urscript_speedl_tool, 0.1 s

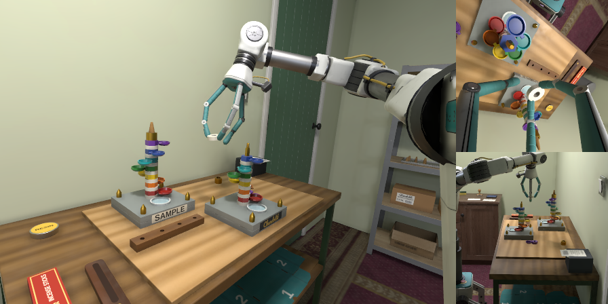R -21 74 621, -27 92 -27, -62 -38 -69, 42, tips 0 -34 200, 17 11 200, -25 11 201. Base. Camera 310, 1 18 98, 100 -7 0

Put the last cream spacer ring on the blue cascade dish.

speedl(in_tool([0.120, -0.164, -0.070, -0.22, 0.07, -0.01]), a=5)
rq_move(216)
set_thumb([0.000, 0.000, 0.000])
set_index([0.000, 0.000, 0.000])
set_middle([0.000, 0.000, 0.000])
set_base([0.000, 0.000, 0.00])
